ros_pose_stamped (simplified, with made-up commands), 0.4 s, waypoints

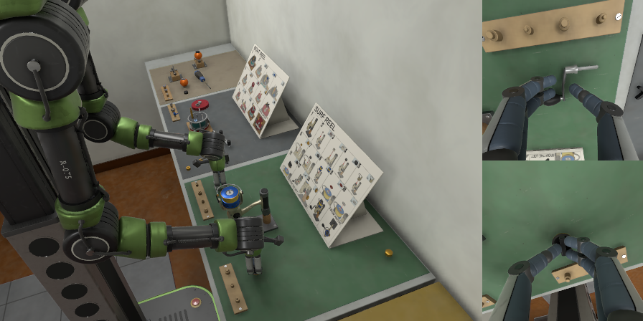R 367 -171 822, 0 0 -100, -34 -94 0, 4, tips 0 -10 145, 12 11 146, -12 12 146. L 372 207 825, 0 0 -100, 23 97 0, 20, tips 0 19 146, 12 -18 147, -12 -18 147. Base. Camera 217 -796 1725, 18 76 -62, 94 -31 -10
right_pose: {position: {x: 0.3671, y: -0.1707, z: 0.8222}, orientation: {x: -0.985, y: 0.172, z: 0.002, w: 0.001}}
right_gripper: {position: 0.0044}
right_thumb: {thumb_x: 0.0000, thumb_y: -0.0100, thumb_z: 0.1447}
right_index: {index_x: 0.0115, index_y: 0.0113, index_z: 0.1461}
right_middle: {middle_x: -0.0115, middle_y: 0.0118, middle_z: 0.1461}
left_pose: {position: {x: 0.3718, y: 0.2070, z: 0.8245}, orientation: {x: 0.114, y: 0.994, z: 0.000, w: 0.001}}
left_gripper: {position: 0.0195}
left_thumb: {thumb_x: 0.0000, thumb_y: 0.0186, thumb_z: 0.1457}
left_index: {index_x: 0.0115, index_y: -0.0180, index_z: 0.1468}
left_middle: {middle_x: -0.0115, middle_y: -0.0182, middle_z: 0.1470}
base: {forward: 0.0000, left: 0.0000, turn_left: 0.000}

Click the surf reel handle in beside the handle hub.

right_pose: {position: {x: 0.3670, y: -0.1711, z: 0.8411}, orientation: {x: -0.985, y: 0.172, z: 0.002, w: 0.001}}
right_gripper: {position: 0.0000}
right_thumb: {thumb_x: 0.0000, thumb_y: -0.0031, thumb_z: 0.1417}
right_index: {index_x: 0.0115, index_y: 0.0061, index_z: 0.1443}
right_middle: {middle_x: -0.0115, middle_y: 0.0066, middle_z: 0.1441}
left_pose: {position: {x: 0.3724, y: 0.2069, z: 0.8028}, orientation: {x: 0.118, y: 0.993, z: -0.003, w: 0.003}}
left_gripper: {position: 0.0199}
left_thumb: {thumb_x: 0.0000, thumb_y: 0.0188, thumb_z: 0.1459}
left_index: {index_x: 0.0115, index_y: -0.0178, index_z: 0.1468}
left_middle: {middle_x: -0.0115, middle_y: -0.0181, middle_z: 0.1473}
